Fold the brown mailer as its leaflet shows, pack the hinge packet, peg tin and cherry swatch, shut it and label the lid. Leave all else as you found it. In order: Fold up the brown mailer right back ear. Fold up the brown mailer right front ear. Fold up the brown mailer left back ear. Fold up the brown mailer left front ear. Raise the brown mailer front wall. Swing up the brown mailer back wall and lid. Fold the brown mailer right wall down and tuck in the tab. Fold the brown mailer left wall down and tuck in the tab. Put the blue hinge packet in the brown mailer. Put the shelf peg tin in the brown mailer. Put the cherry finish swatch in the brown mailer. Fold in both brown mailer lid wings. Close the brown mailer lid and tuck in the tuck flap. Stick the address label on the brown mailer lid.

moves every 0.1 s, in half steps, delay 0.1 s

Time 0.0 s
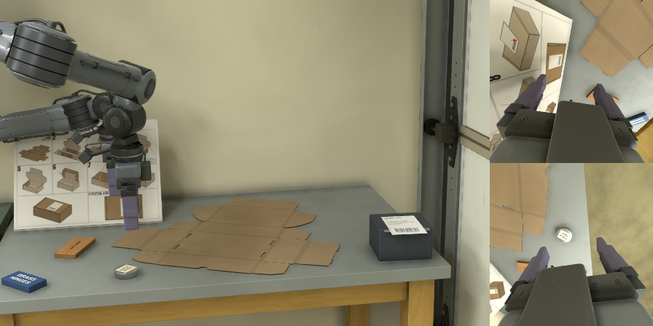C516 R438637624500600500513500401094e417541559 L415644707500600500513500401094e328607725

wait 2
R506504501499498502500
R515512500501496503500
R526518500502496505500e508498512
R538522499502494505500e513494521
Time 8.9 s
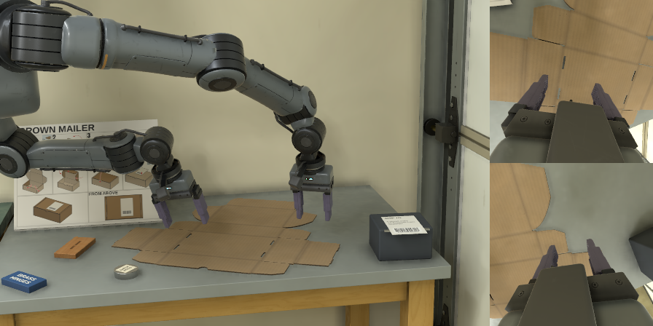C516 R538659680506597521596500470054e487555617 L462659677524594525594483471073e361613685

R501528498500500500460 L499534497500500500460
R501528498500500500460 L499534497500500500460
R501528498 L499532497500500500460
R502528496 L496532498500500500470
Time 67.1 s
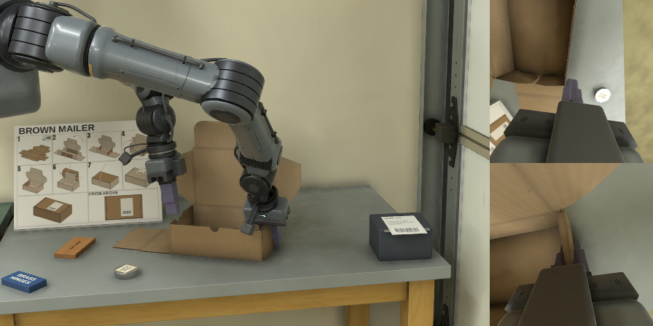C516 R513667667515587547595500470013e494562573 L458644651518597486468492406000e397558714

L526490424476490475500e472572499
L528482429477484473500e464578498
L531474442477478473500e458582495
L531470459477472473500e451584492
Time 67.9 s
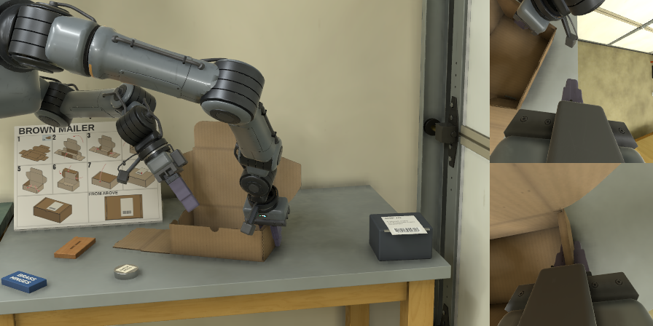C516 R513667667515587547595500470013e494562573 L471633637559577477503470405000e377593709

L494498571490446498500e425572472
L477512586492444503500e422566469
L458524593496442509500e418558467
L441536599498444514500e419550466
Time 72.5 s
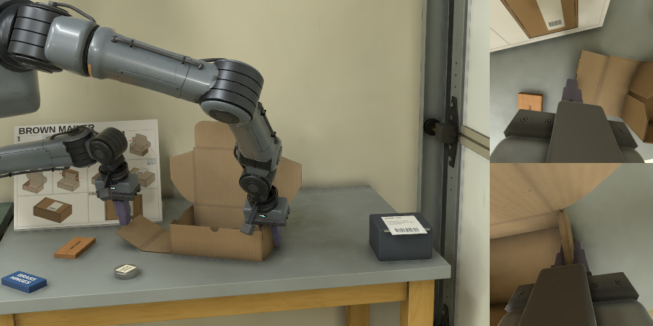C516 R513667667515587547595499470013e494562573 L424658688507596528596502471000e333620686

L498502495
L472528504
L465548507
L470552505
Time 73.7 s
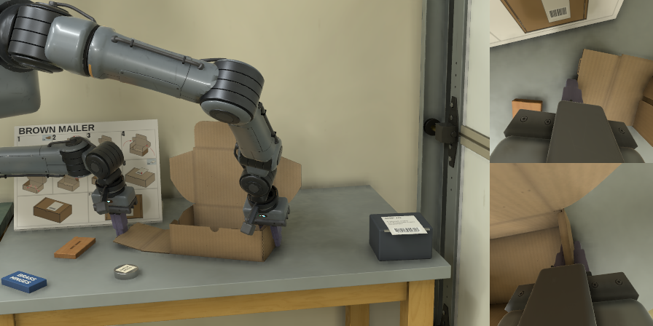C516 R513667667515587547595499470013e494562573 L421667689508596528596501471000e328619690

L517470492
L522466490
L531462487
L539464484
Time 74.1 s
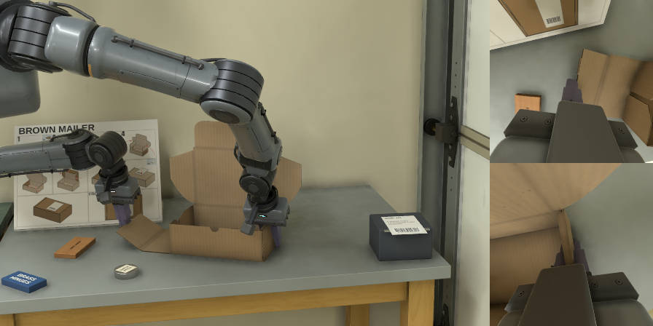C516 R513667667515587547595499470013e494562573 L424660688508596528596501471000e332619687

L547472481
L552484481
L546498483
L536512487
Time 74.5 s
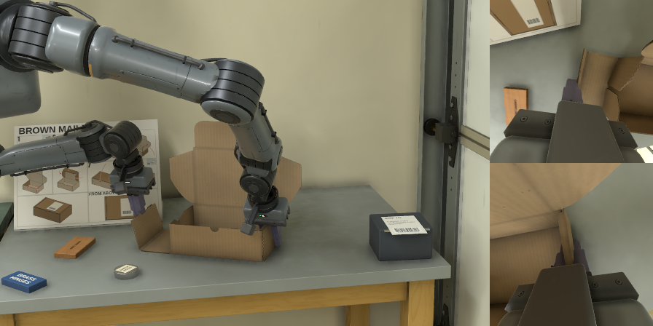C516 R513667667515587547595500470013e494562573 L435656685509596528596500471000e343619685

L516532494
L499548497
L489556500
L489550500
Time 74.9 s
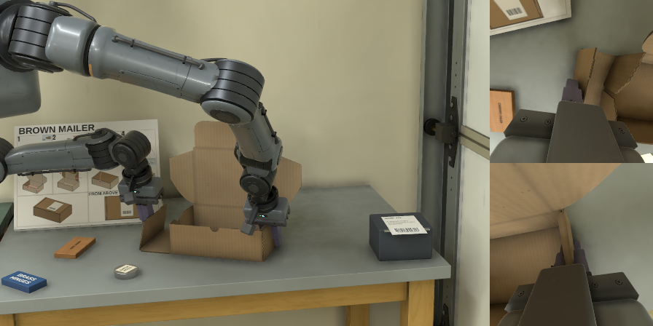C516 R513667667515587547595500470013e494562573 L437664684509596528596500471000e345618688

L492532499
hold
hold
hold
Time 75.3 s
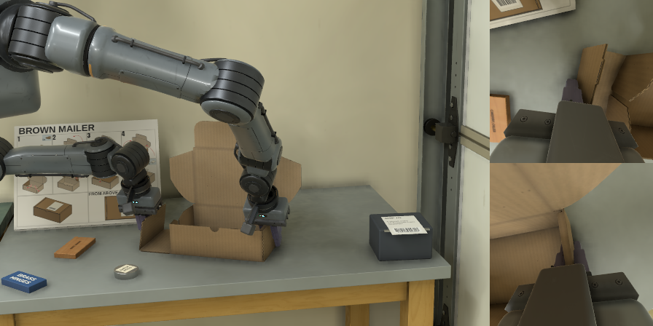C516 R513667667515587547595500470013e494562573 L436668684509596528596500471000e344618689

L502508496
L505510493
L504504491
L505496489
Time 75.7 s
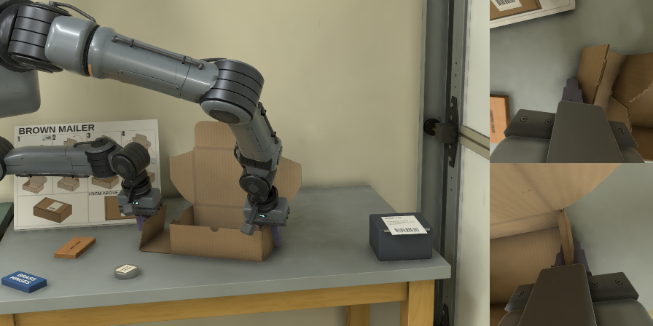C516 R513667667515587547595499470013e494562573 L437668684508596528596500471000e344617688

L505480487
L510464487
L520454484
L526452480499502497520
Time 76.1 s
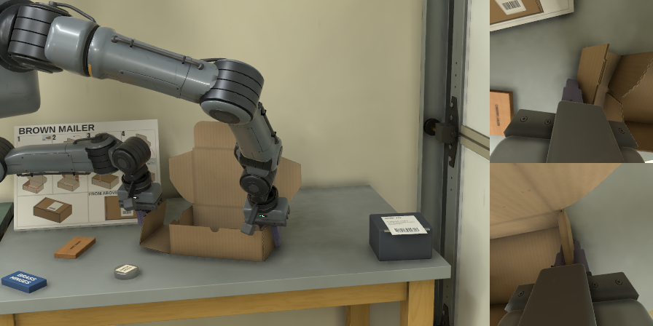C516 R513667667515587547596499471013e494561573 L437662683507596528596502471000e346618687

L525456482
L520460484497500497540
L515460485e518500479
L518460484497500497540e522498479
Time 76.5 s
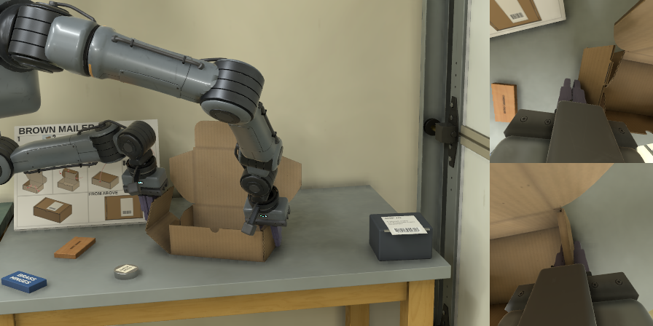C516 R513667667514587547596500472013e494561573 L441652682507596528596501471021e351617683

L522470483499502497539e526496485
L525478487
L536486487
L546492483
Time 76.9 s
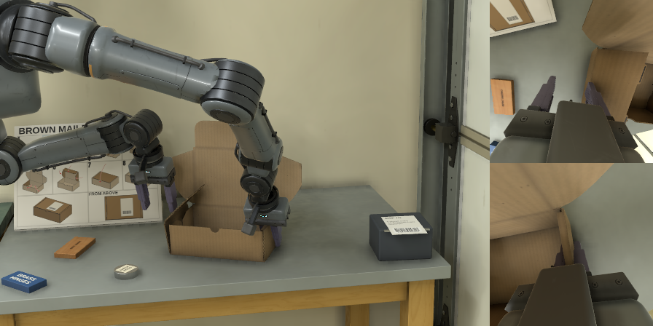C516 R513667667514587547596500471013e494562573 L448647679508596528595500470060e358615681

L549502482
L546510483
L540520493505500498500
L532528503512500497500
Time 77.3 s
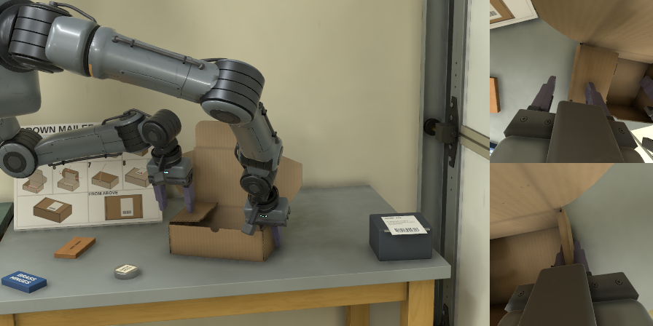C516 R513667667515587547596500471013e494562573 L459649676509595530595500470060e368611681

L517538511515500495500
L506546518516500494500
L496550520515500495500
L494548519515500495460
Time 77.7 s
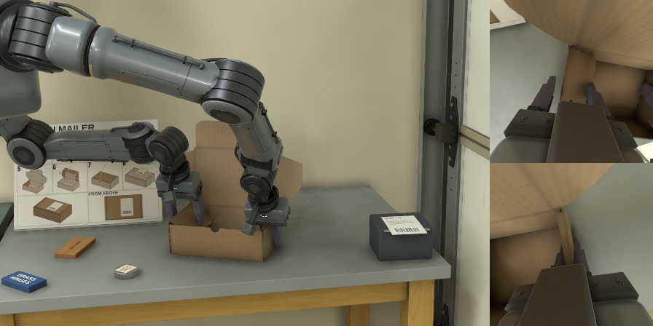C516 R513667667515587547596500471013e494562573 L462658679513591541595500470060e371608688

L492540518515500495460
L490532519512500497460
L489520515507500499500
L490510509
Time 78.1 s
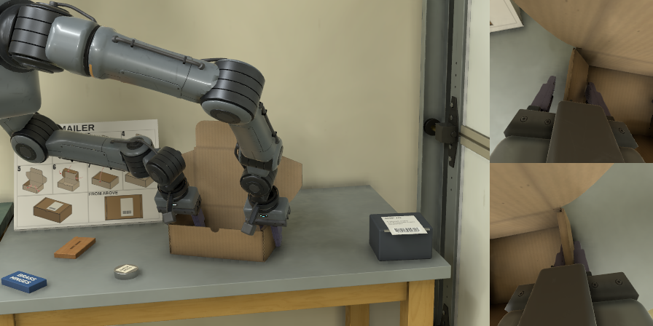C516 R513667667515587547596500470013e494562574 L462664682516586548595499470047e371606693

L488506508502498501460
L486504507503498503467
L493500501502500501500
hold
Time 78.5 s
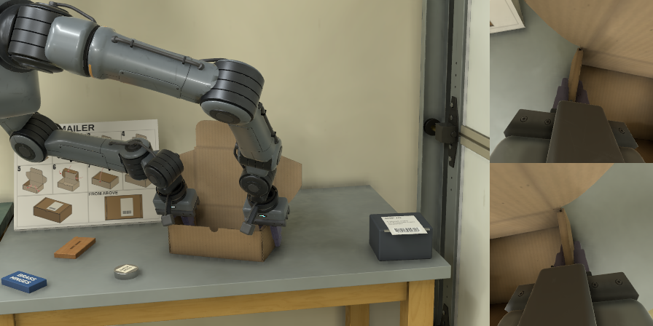C516 R513667667515587547595500470013e494562574 L461665684516586549596499470014e370606694

hold
hold
hold
hold
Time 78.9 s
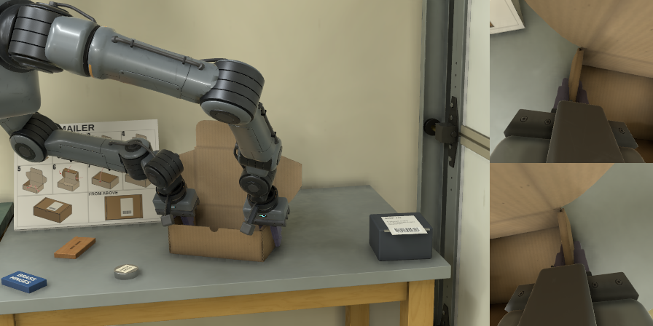C516 R513667667515587547595500470013e494562574 L461665684516586549595500470013e370606694

hold
L499498497
hold
hold
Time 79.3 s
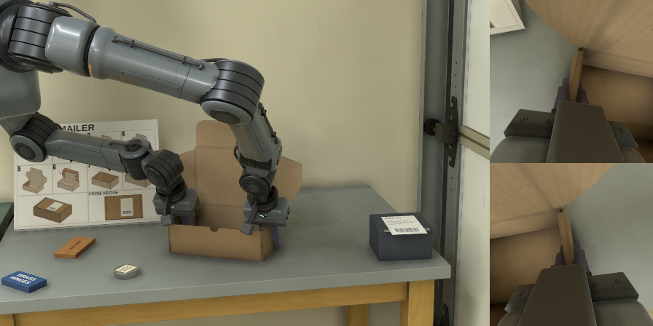C516 R513667667515587547595500470013e494562573 L461665684515586549595500470013e371606694

hold
hold
hold
hold
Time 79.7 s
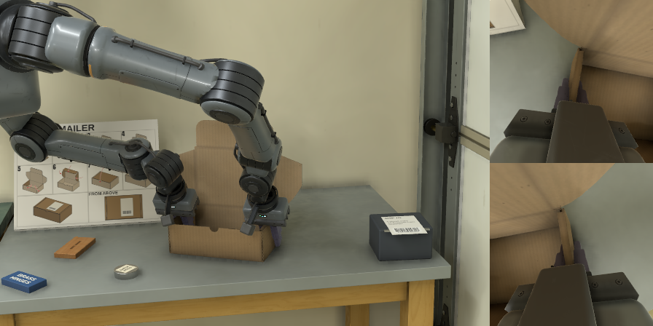C516 R513667667515587547595500470013e494562573 L461665684515586549595500470013e371606694

hold
L498506499500500500508
L496512498
L494520499
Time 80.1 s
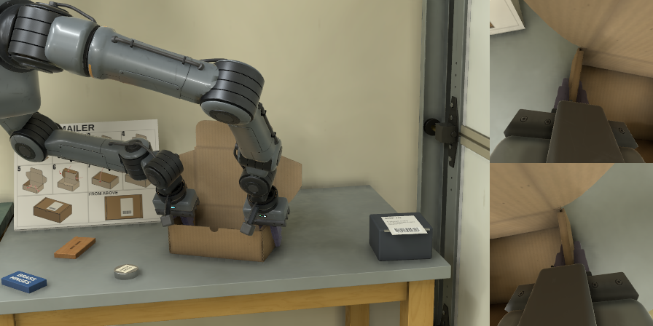C516 R513667667515587547595500470013e494562573 L461665684515586549595500470012e371606694

L490528498499498502510
L483532499501500507503
L478530501504500510497
L475532502507500514500
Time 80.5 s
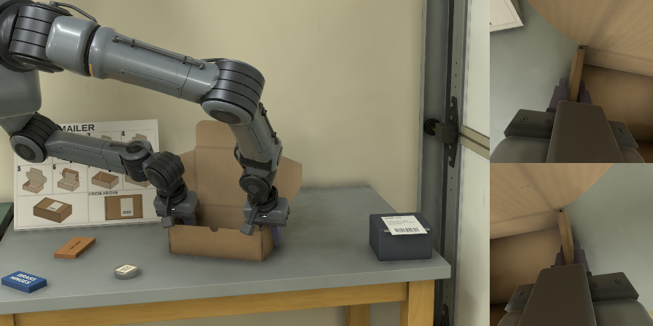C516 R513667667515587547595500470013e494562573 L460667683514587548595502470024e370606693

L471534503510498517500
L468536504510498517500
L468536504511498515500
L468538504
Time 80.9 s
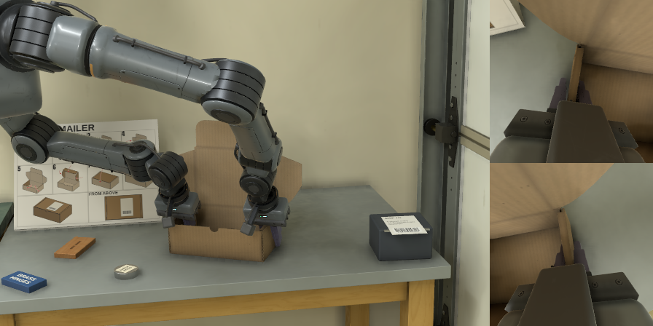C516 R513667667515587547595500470013e494562573 L460667683510587548595507469022e371606691

L468540504
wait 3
L468542504511496511496
L465546505
L465548505
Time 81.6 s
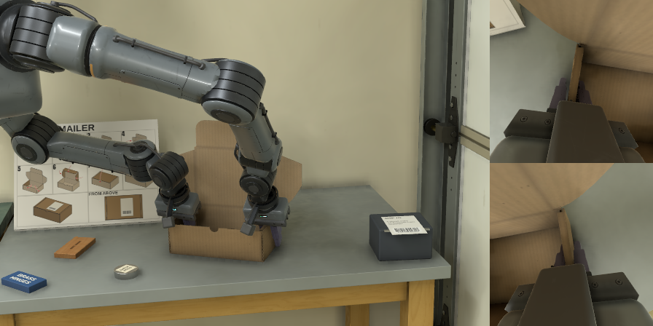C516 R513667667515587547595500470013e494562573 L460667683510587548595507469022e371607691

L464548504
hold
hold
hold
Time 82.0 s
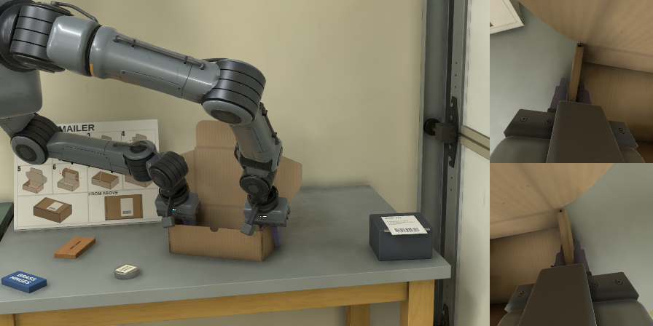C516 R513667667515587547595500470013e494562573 L460667683510588547595506469020e371607691

L465546505514496513503
hold
hold
hold
hold
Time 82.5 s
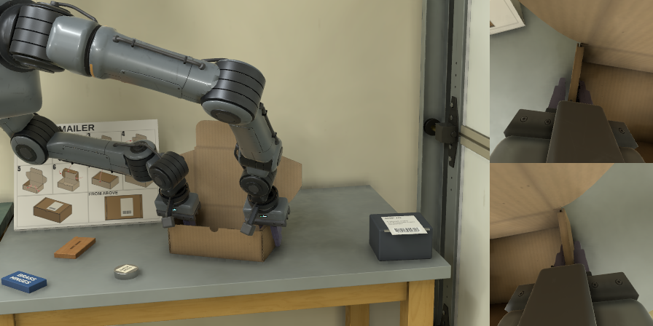C516 R513667667515587547595500470013e494562573 L460667683508588547595508469024e371607690

L468548504
hold
L468550504
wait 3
L472536505512498507494
L476526505
L480518507
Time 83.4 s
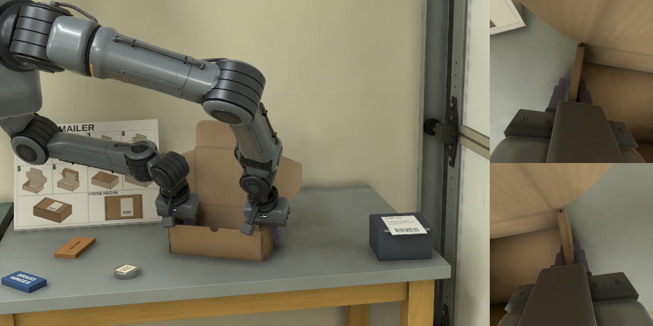C516 R513667667515587547595500470013e494562573 L459667683507588547595509469025e372607690

L482514506
L484512506
hold
hold
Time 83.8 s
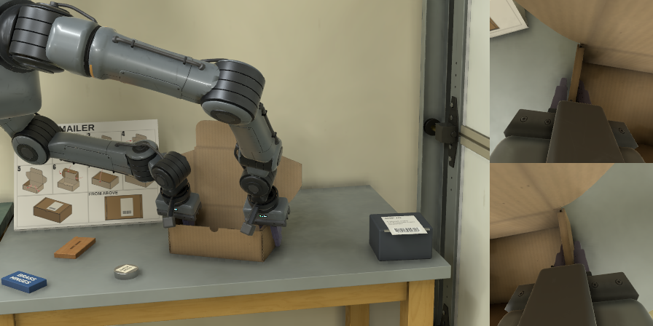C516 R513667667515587547595500470013e494562573 L459667683506587549595511470019e373606690

L485516505
hold
hold
L481522503
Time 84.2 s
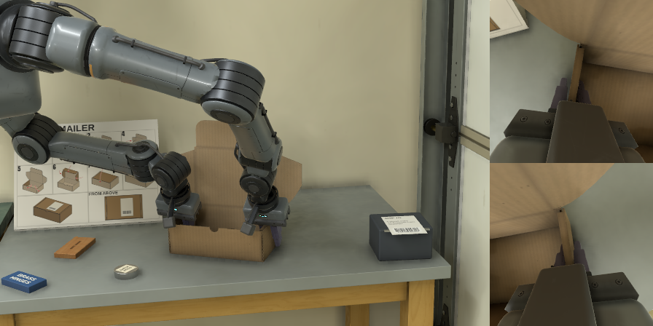C516 R513667667515587547595500470013e494562573 L459667684506587549595511470019e373606689

L479528504
L477534503
L475538502
L472540504
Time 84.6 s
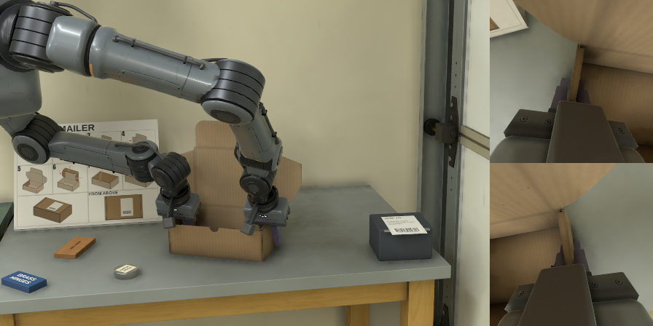C516 R513667667515587547595500470013e494562573 L459667683506587549595510470019e372606690

L472542504
L471542503
L471544503
hold
